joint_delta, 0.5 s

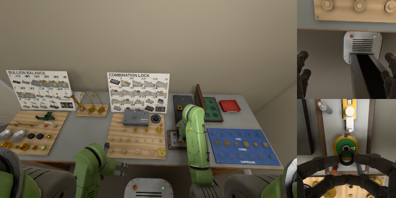R joints -2 -32 53 89 125 142 -53, 385 -186 76, 0 1 -100, -100 1 0, 20, tips 17 -17 131, 18 19 131, -18 6 130, -18 -6 130. L joints -5 -51 22 145 114 155 -150, 188 187 121, 0 0 -100, 0 -100 0, 126, tips 18 74 147, 18 -74 147, -18 -74 147, -18 74 147. Torso joints 787. Base. Camera 105 2 797, 61 2 -79, 2 -100 0

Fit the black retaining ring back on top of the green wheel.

R506514464502523459524485t501515490i500478486m500483487r500517487 L499500500500499500500500 B500500500
